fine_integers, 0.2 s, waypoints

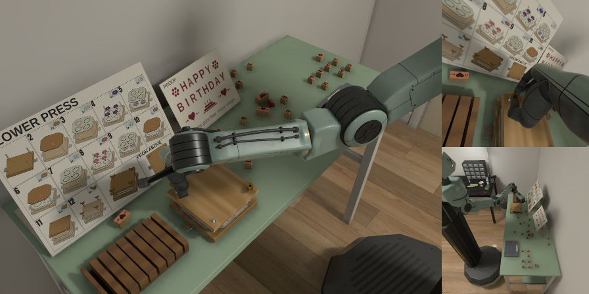R 413 642 74, 0 -5 -100, 96 -27 1, 1, tips 22 41 129, 25 68 131, 8 54 76, -14 52 68. Base. Camera -182 921 823, 60 -41 -69, -57 -82 -1
41287,64150,7365,24700,18746,-553,142,2221,4061,12869,2530,6824,13097,847,5401,7611,-1376,5160,6757,0,0,0

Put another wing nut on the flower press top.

41378,64491,6872,24713,18751,-526,0,2257,4718,12565,2639,6030,12677,848,5404,7602,-1371,5080,6808,0,0,3
